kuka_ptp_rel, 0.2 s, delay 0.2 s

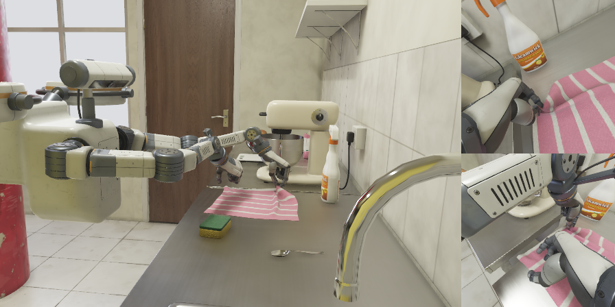R joints 86 -11 -86 68 -112 49 -109, 429 290 959, -24 48 -84, 90 43 -1, 26, tips 15 18 125, 15 75 126, 6 44 74, -10 40 66, -21 39 60. L joints 73 41 -49 57 66 -68 14, 625 292 943, 0 -21 -98, -100 -6 1, 0, tips 8 -45 121, 18 -52 124, 7 -45 63, -10 -43 56, -22 -42 51. Torso joints 519. Camera 610 -1075 1333, -12 97 -19, 99 13 2

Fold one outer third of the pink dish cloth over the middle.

R: PTP_REL {A1 0.36, A2 0.76, A3 -0.26, A4 1.21, A5 -0.55, A6 0.63, A7 1.08}
R: GRIP(26.3)
R: SET_thumb({thumb_x 0.0, thumb_y 1.2, thumb_z -0.3})
R: SET_index({index_x 0.1, index_y -0.9, index_z 0.0})
